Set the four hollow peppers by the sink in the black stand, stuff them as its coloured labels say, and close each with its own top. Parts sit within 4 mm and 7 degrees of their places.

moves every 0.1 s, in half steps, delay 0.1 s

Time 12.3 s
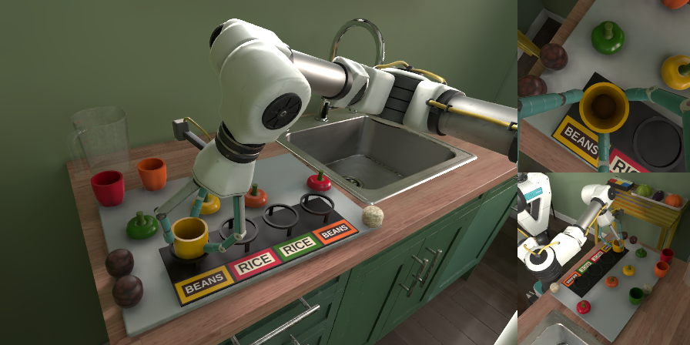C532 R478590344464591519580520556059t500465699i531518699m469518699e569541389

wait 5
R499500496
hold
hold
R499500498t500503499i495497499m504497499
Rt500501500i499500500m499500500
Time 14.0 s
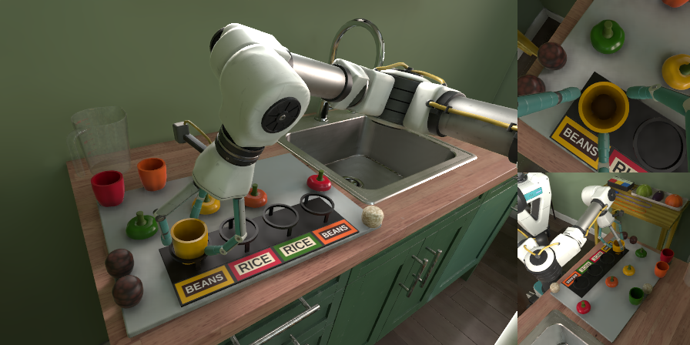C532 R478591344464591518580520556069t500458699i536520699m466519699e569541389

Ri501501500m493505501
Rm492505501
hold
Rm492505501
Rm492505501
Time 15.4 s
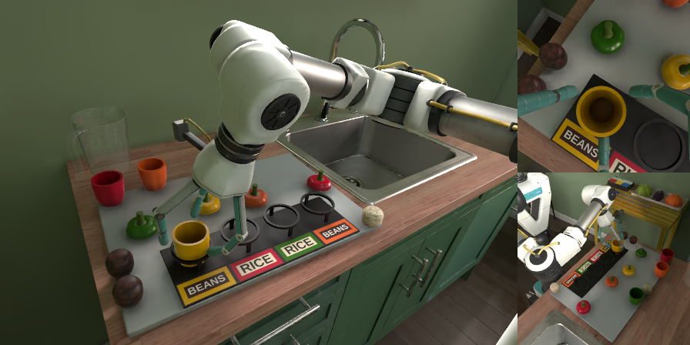C532 R478590344464592518580520556075t500455700i538521699m462522700e569541389

R499446498
R494418500m504497499
R471414518499498498500m507495499
R442424538499498496500
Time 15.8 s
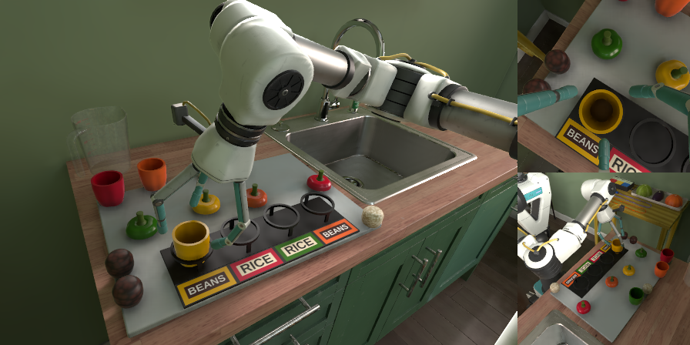C532 R478582344464592518580520556080t500455700i538521699m456526700e568537389

R414450560498496494500m504498500
R398474573498496494500
R389492579498496494500
R384502583499496496500
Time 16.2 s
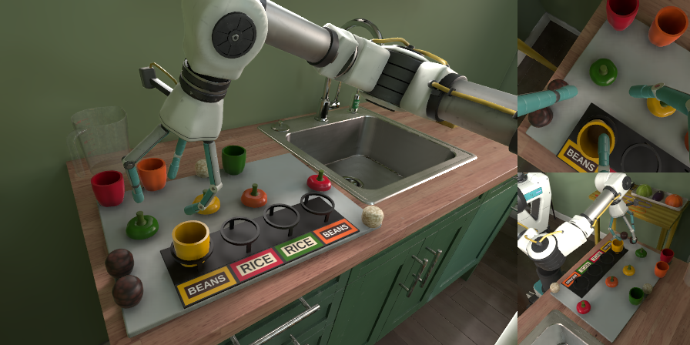C532 R466575353467593516580518557076t500455700i538521699m462522700e564531386

R383504584499496496500
R383506585499496496500
R385506585499496496500
R389506583499496496500
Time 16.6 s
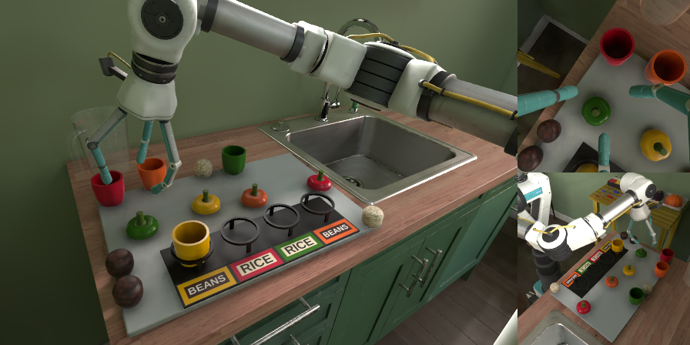C532 R448575366470594514579517559076t500455700i538521699m462522700e555529380

R399506575
R411508564502496499500
R434514546
R458518530
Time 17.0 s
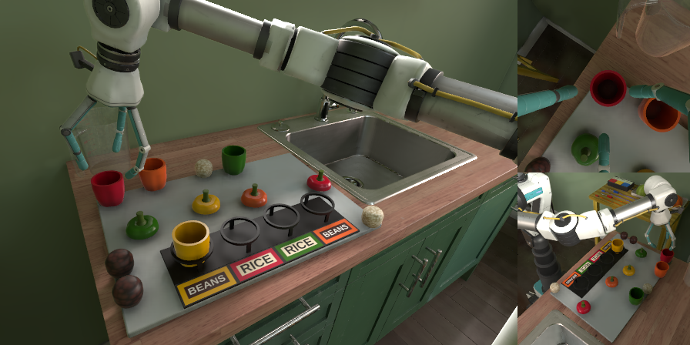C532 R433577378472595512578516560076t500455700i538521699m462522700e542526369

R478516515503500501500
hold
hold
hold
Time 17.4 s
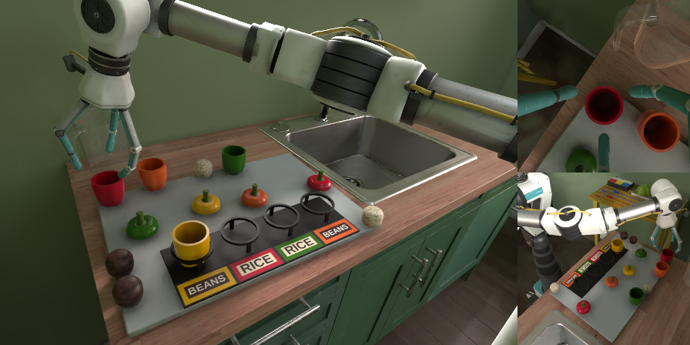C532 R428579381471595513578515561076t500455700i538521699m462522700e537526364

hold
hold
hold
R501496497
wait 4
R503510497
R503524497
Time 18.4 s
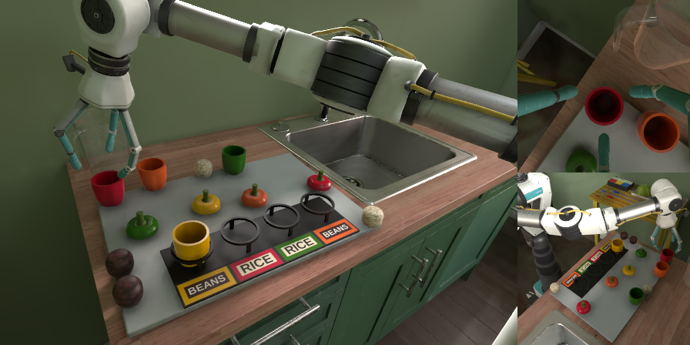C532 R428579381471595513578516561076t500455700i538521699m462522700e537526364

R503546497
R503558497
R501556497
R501544497
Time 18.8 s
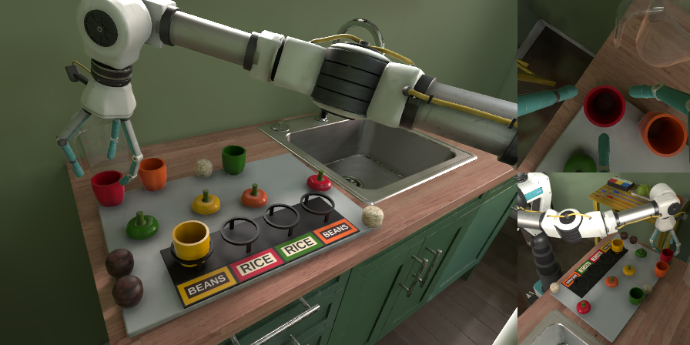C532 R429585381471595513578516561076t500455700i538521699m462522700e538529365

R502526499
hold
hold
R501500497
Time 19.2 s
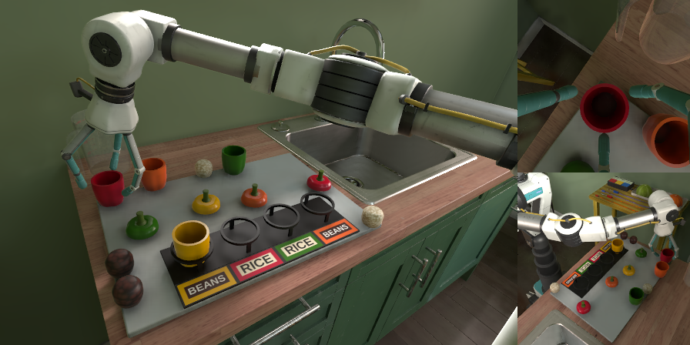C532 R429590381471595513578516561076t500455700i538521699m462522700e539532365

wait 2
Rt500505500i496498500m504497500
hold
Rt500505500i496498500m504497500
Rt500506500i496498500m505497500
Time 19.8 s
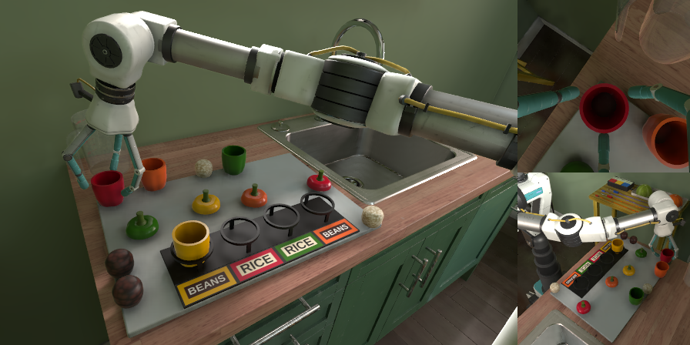C532 R429591381471595513578516561069t500459700i535520699m465520700e539532365

Rt500506500i496498500m505497500
Rt500506500i496498500m505497500
Rt500502499i499499500m502499499
Rt500506498i493496498m507496498
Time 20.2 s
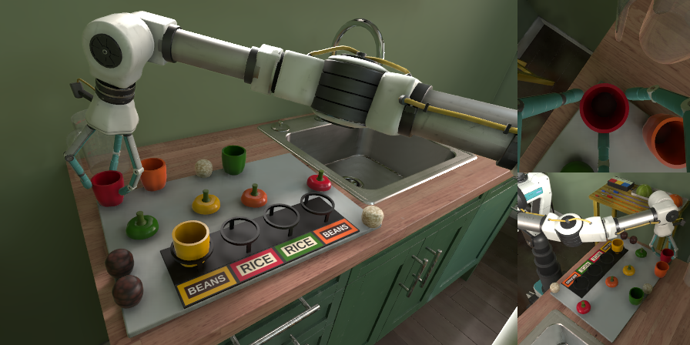C532 R429591381471595513578516561060t500465700i532519700m468518700e539532365

Rt500508498i490494498m510494498
Rt500507499
R503490497
R509478494
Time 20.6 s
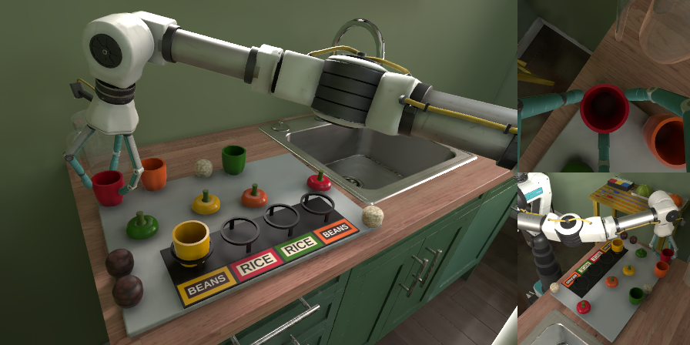C532 R429591381471595513578516561058t500466699i531518699m469518700e539532365

R523464488
R549450478e541498544
R582448467
R611454460500502500500
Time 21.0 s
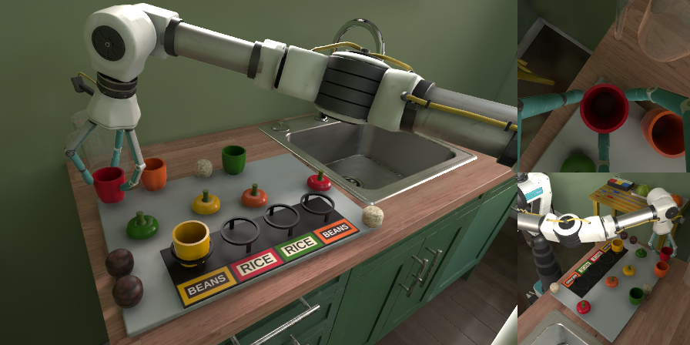C532 R431587380471595513578516561058t500466699i531518699m470518700e541531368

R630464452
R639472449
R642478445499502498500
R642482445
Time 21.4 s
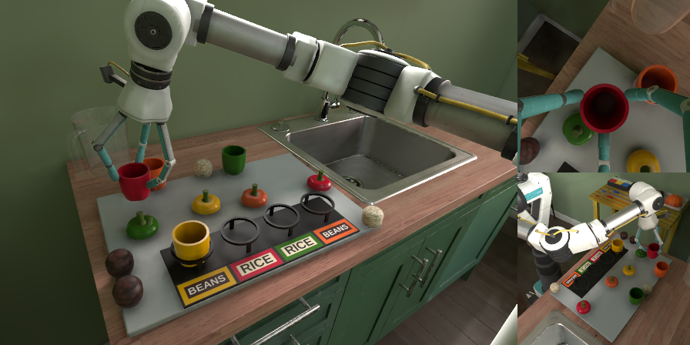C532 R449581374470594514578516560058t500466699i531518699m470518700e555532381

R641484444497502497500
R639484444
R639484444499502496500
R639486444499504498500
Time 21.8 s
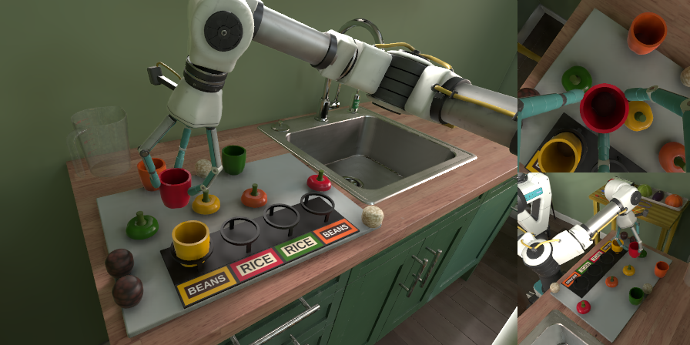C532 R470578366470594514579516559058t500466699i531518699m470518700e570534390

R632494447e578514529
R619506452
R591518464
R561526474
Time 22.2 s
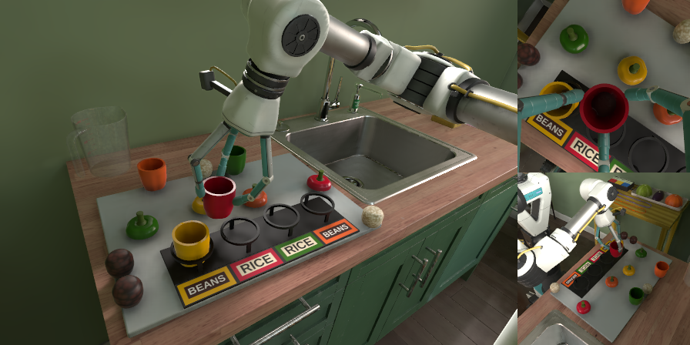C532 R491577358470594514580516558058t500466699i531518699m470518700e583535395

R534526482
hold
hold
R500502496499500498500
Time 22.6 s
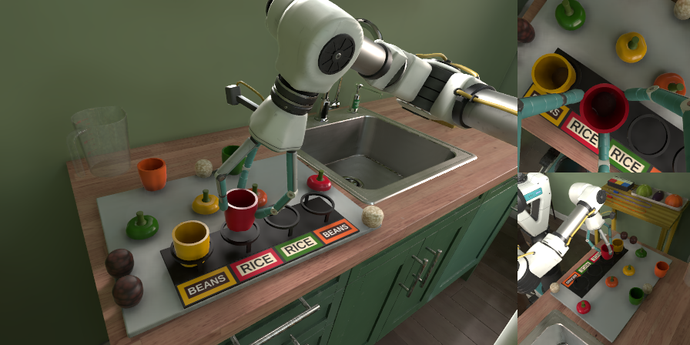C532 R499581356471595514580516558058t500466699i531518699m470518700e587538396

hold
hold
hold
hold
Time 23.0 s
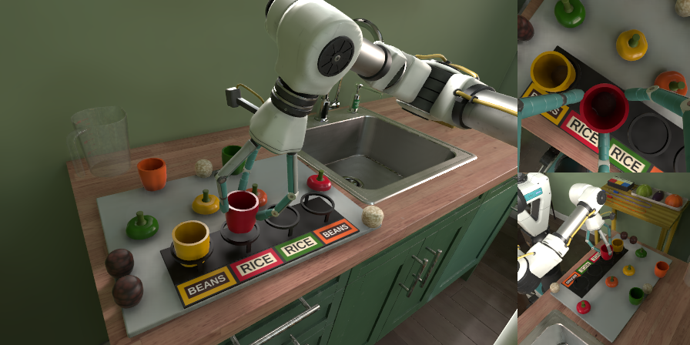C532 R499581355472595514580516558058t500466699i531518699m470518700e587538396

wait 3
R497508497
R497520499
R499534498
R499542498
R499538498
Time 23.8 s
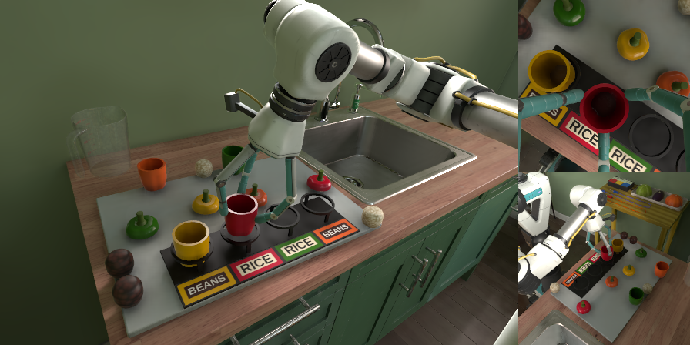C532 R499584355472595513580516558058t500466699i531518699m470518700e588539396

R499530496
R499518496
hold
hold
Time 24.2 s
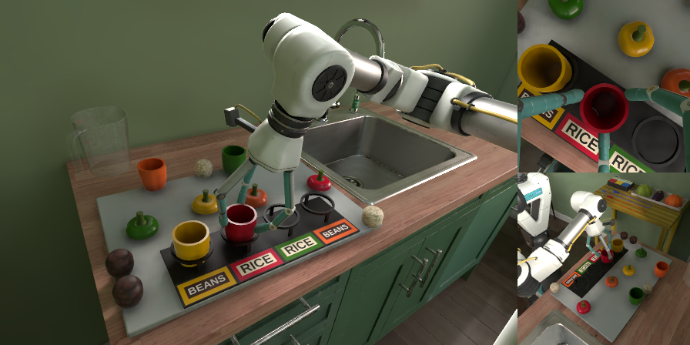C532 R499589355472595513580516558058t500466699i531518699m470518700e588542396

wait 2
Rt500503499i496498499m504497499
Rt500501500i499500500m500500501
Rt500499500i501501500m499501500
Rt500498500i501501500m499501500
Rt500498500i502501500m498501499
Rt500497500i502501500m498501500
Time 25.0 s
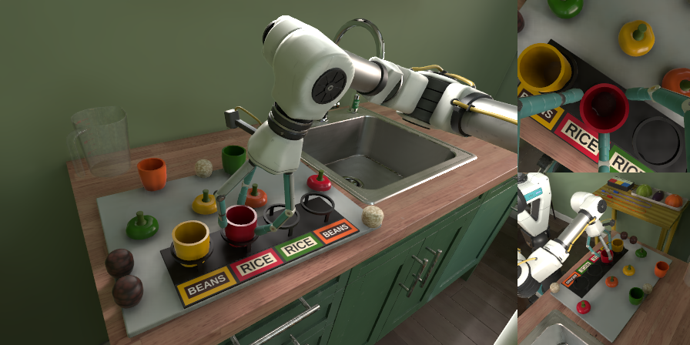C532 R499590355472595514580516558062t500463699i533519699m468519700e588543396

Rt500493500i506503500m494503500
Ri505502500
hold
hold
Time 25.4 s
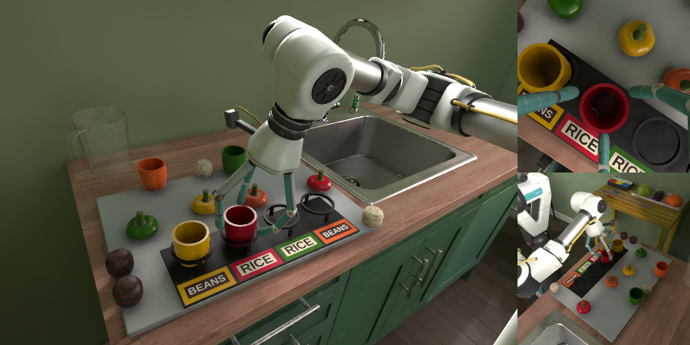C532 R499590355472595514580516558075t500456699i538522699m462522700e588543396

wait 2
R499484498
R499466498
R497434499
R493412503e494436500
R466414522500502500500e486420497
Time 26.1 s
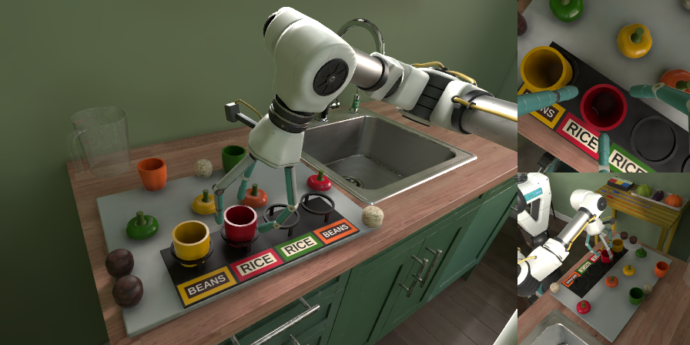C532 R499586356472595514580516558075t500456699i538522699m462522700e588541396

R436430545500504500500
R409458569
R393482582500506500500
R385498589
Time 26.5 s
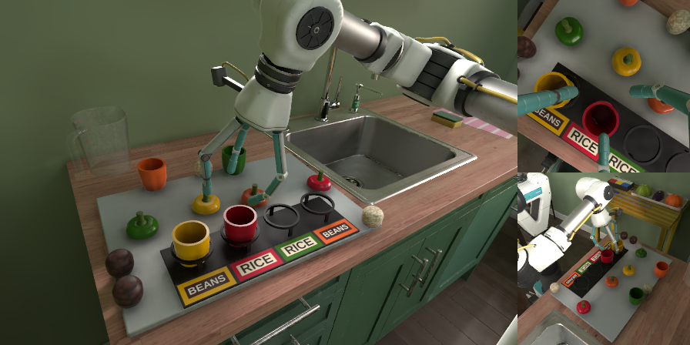C532 R492574361472595514581516557075t500456699i538522699m462522700e584530395

R383504590503506501500
R383506590
R384508592503506501500
R384508592
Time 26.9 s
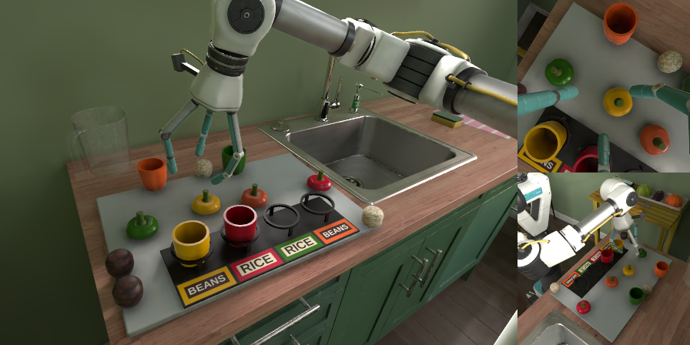C532 R474575375473595514583515554075t500456699i538522699m462522700e575529392

R385508589501506502500
R393508582
R408510571
R430516552503502503500
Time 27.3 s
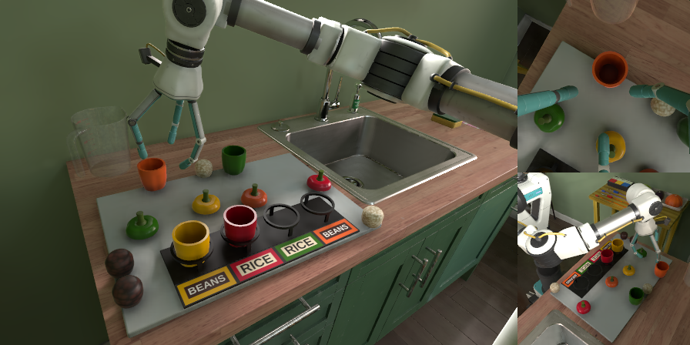C532 R456576389474595514584515552075t500456699i538522699m462522700e562527385

R453518534
R474516517
hold
hold
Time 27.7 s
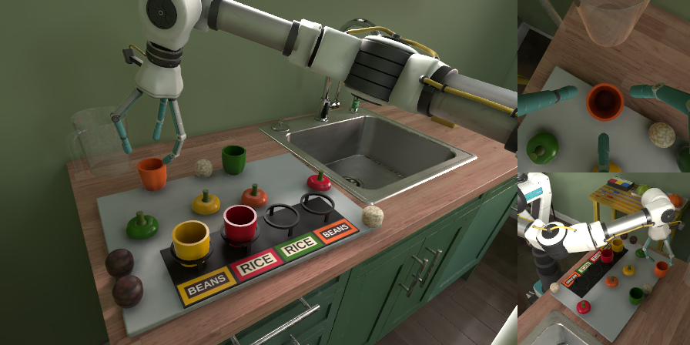C532 R447579397473595515584516551075t500456699i538522699m462522700e554527380

hold
hold
R501510497
R501524497
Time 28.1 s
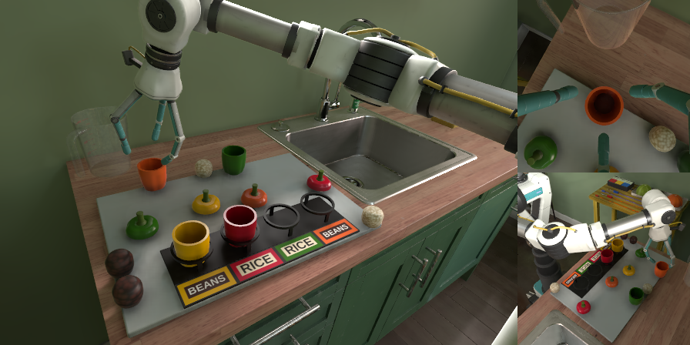C532 R447579397473595516584516551075t500456699i538522699m462522700e554527380

R501544497
R499558496
R499554496
R499544496
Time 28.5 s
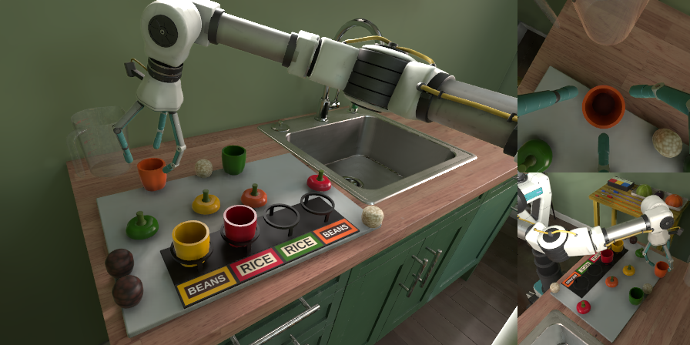C532 R447586397473595516584516552075t500456699i538522699m462522700e555530380

R501526497
hold
hold
hold
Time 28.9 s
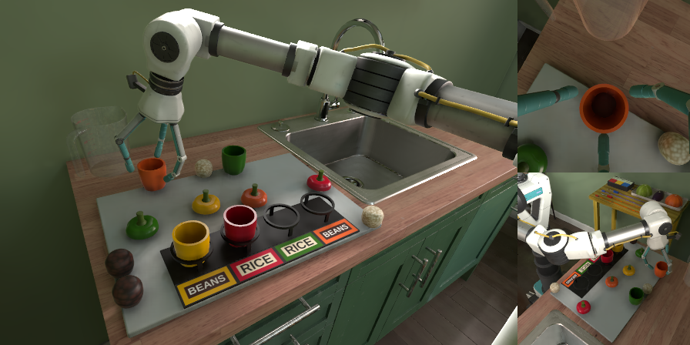C532 R447591397472595516584516551075t500456699i538522699m462522700e555533381

hold
R499498496t500503500i498499500m503499500
Rt500505500i496498500m505497500
hold
Rt500505500i496498500m505497499
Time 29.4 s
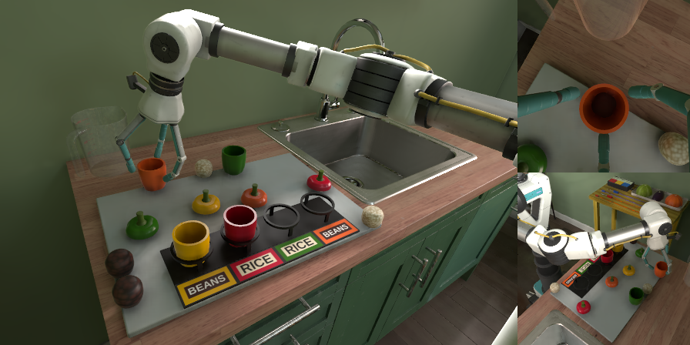C532 R447591397473595516584516551068t500460699i536520699m465520700e555533381

Rt500505500i496498500m505497499
Rt500505500i496498500m504497500
Rt500500501i496498500m504498500
Rt500503500
Rt500507498i491495498m508495498
Rt500508498
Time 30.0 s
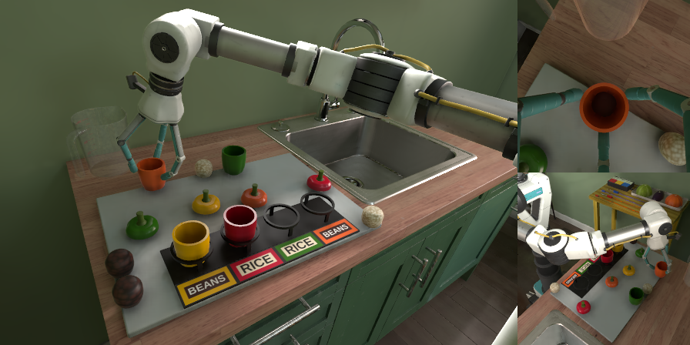C532 R447591397473595516584516551060t500463700i532518700m469518700e555533381

R501496497t500508498i490494498m509494498
R505484496
R513470495
R539454489t500507499m509494498
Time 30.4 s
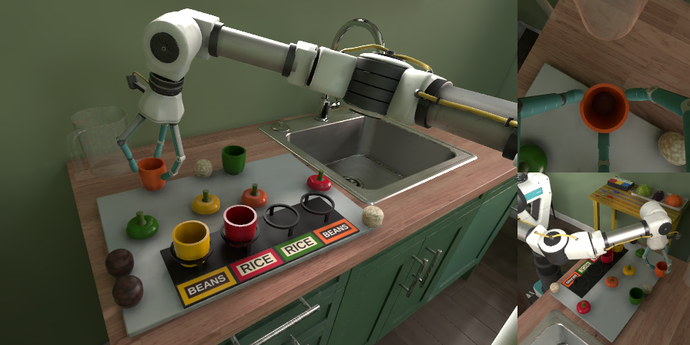C532 R447590397473595516584516551058t500465699i531518699m470517699e555533381

R567446484500502500500
R601448477500504500500
R623454473500506500500e602498556
R636464469499508498500
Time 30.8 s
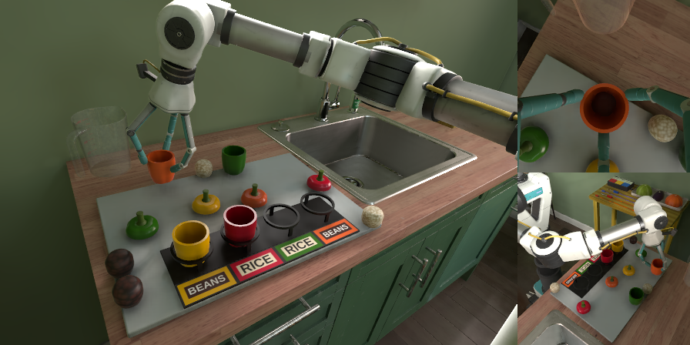C532 R455583395472595516585516551058t500465699i531518699m470517699e563531386

R643470469499510498500
R644474468499510498500
R644476468499510498500
R644476466499510498500
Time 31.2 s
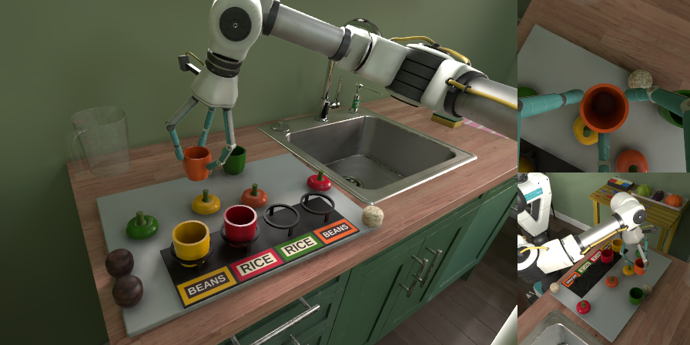C532 R476579392473595518587516547058t500465699i531518699m470517699e581531394

R644476466499510498500
R644476466499512498500
R644474466499512498500
R644474468499512498500
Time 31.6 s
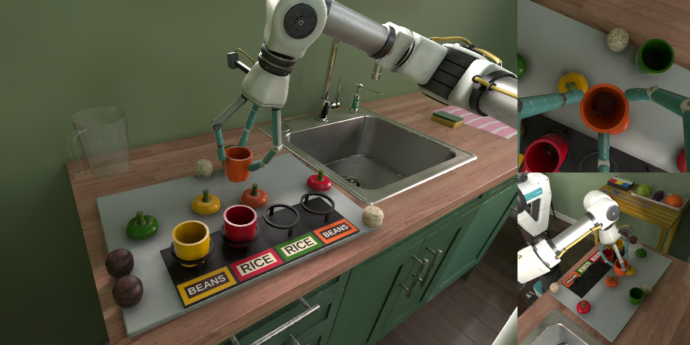C532 R498575387474594519589516542058t500465699i531518699m470517699e599530398

R644476468499510498500
R644488468499510496500
R638500468499510496500
R620524471
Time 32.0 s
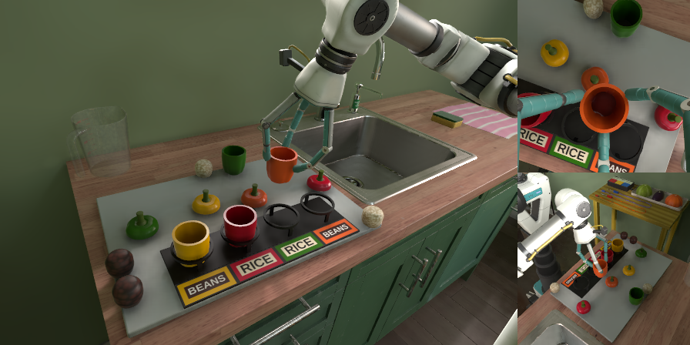C532 R521572383475594521591516537058t500465699i531518699m470517699e617530399

R592544478499506498500
R560552483
R532548489
R512532493499502498500
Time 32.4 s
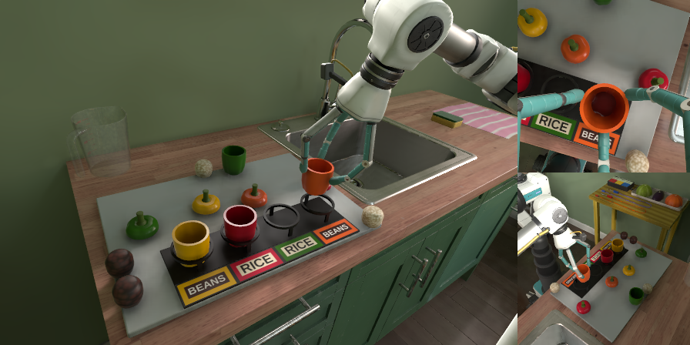C532 R537577380476595521593516533058t500465699i531518699m470517699e632533397

hold
Ri492494499m510495498
hold
hold
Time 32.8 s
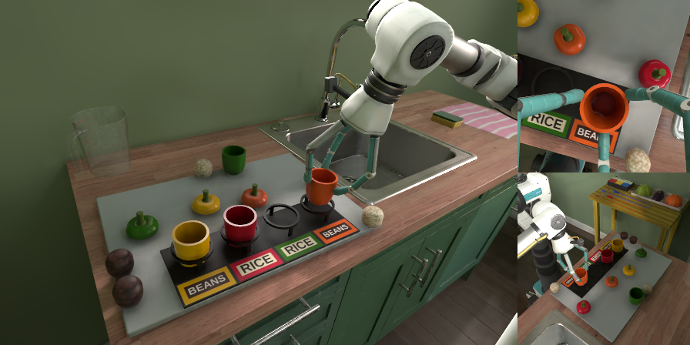C532 R539581379477595521593515533058t500465699i531518699m470517699e634535397

R499508498
R501520497
R501534497
R501540497
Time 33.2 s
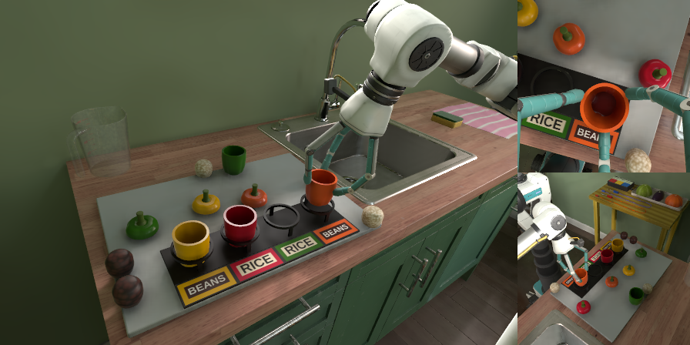C532 R539582379477595521593515533058t500466699i532518700m471518699e634536396

R499538496
R499530496
Ri490494498m508493498
hold
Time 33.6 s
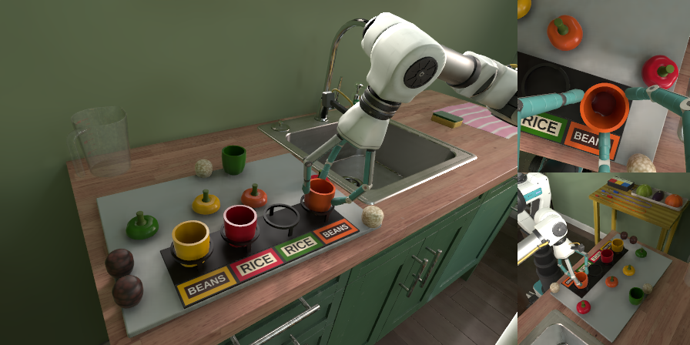C532 R539588379477595521593515532058t500466699i532518700m471518699e636539396

hold
hold
Rt500505500i493496499m507496499
Rt500502500i498499500m502499500
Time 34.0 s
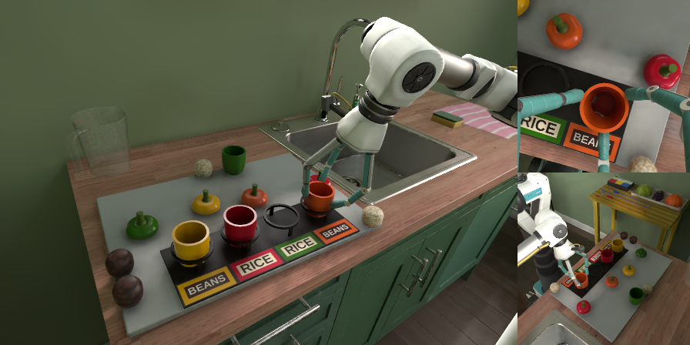C532 R539590379477595521593515533058t500465699i532518700m470517699e636539396

Rt500499500i501500500m499500500
Ri501501500m499501500
Rt500498500i502501500m498501500
Rt500498500i502501500m498501500
Rt500494500i505503500m495503500
Rt500494500m494503500
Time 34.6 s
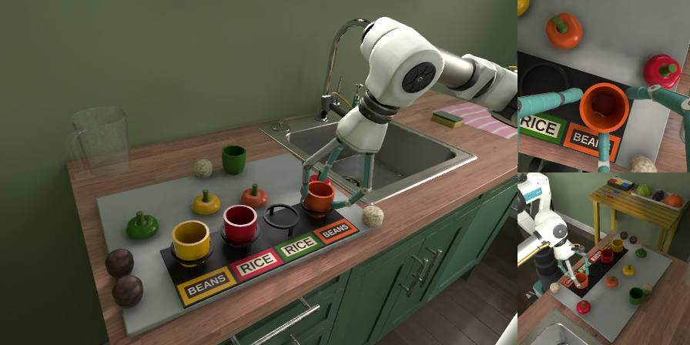C532 R539590379477595521593515533063t500463699i534519700m468519700e636539396

Rt500495500m495503500
hold
hold
hold
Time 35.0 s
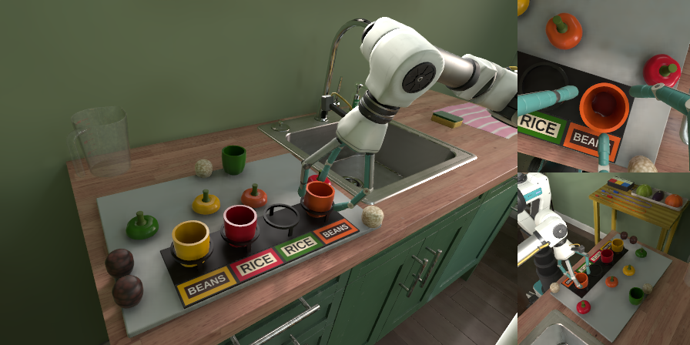C532 R539590379477595521593515533075t500456699i538522700m462522699e636539396

R499486496
R499468496
R497440499
R493416503
R473406519
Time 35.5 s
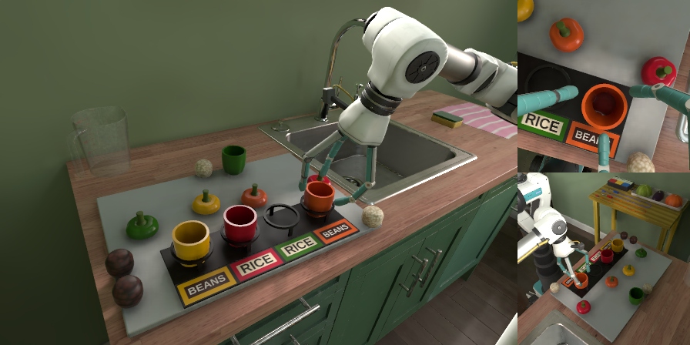C532 R539585379477595521593516533075t500456699i538522700m462522699e635538396

R448410538500502500500
R422438559
R402468574
R393494584500502500500
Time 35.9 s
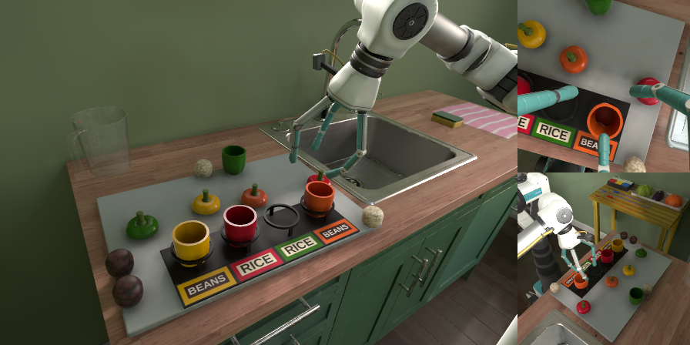C532 R532572385477595521593516532075t500456699i538522700m462522699e628532398

R390508587
R389512588503504501500
R389514588
R389514588
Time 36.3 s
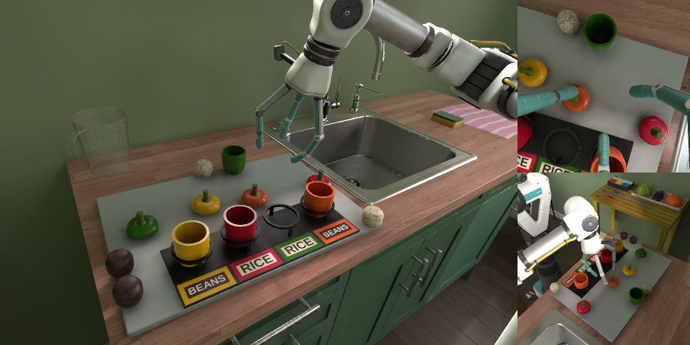C532 R515573399478595521594515531075t500456699i538522700m462522699e615531399

R392516586
R402516578503502501500
R417518568
R438520549
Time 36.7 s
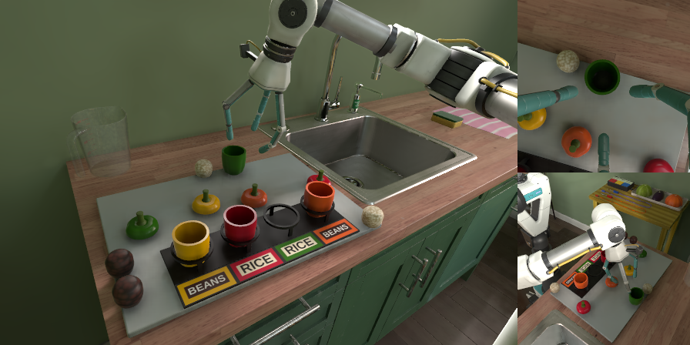C532 R499576412478595521594515530075t500456699i538522700m462522699e601531399

R457520532
hold
R490506506
hold
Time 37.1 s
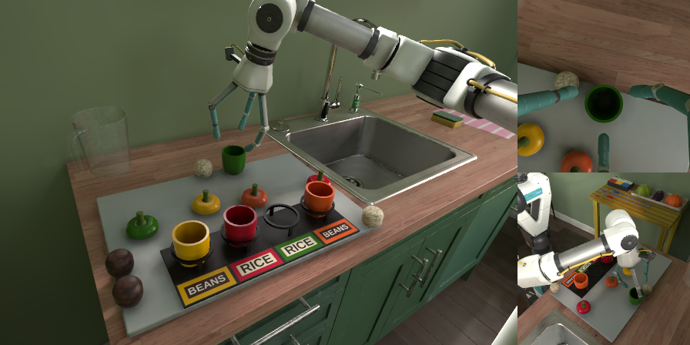C532 R492579418478595522594515530075t500456699i538522700m462522699e594532398

hold
hold
R499510496
R499524496
R499546496
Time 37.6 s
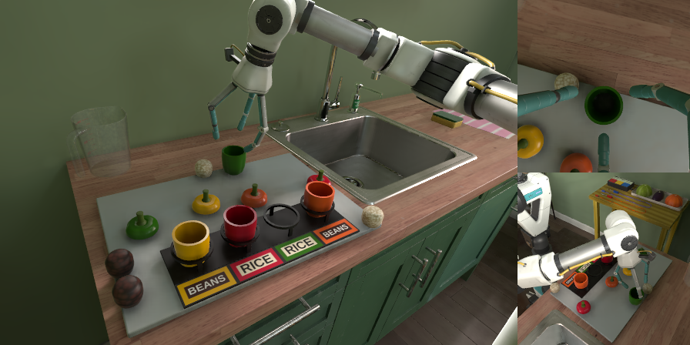C532 R492580418478595522594515530075t500456699i538522700m462522699e594532398

R499558498
R499556498
R499544498
R499526496
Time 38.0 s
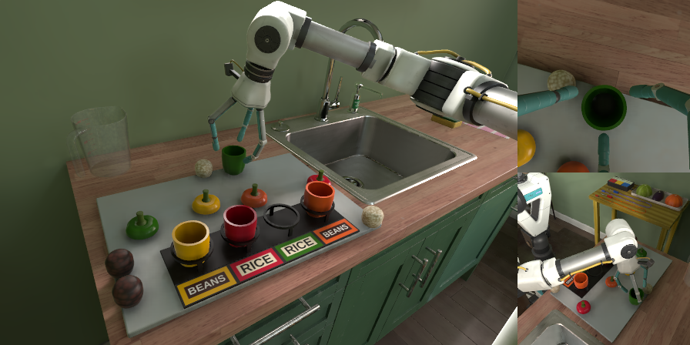C532 R492588418478595522594515530075t500456699i538522700m462522699e595536398

hold
hold
hold
hold
Rt500505500i495497500m504498500
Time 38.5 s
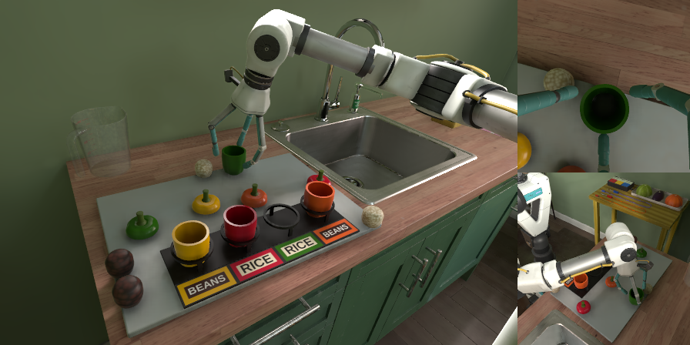C532 R492591418478595522594515530075t500456699i538522700m462522699e595538398

hold
Rt500505500m504497500
Rt500505500i495497500m504497500
Rt500505500i495497500m504497500
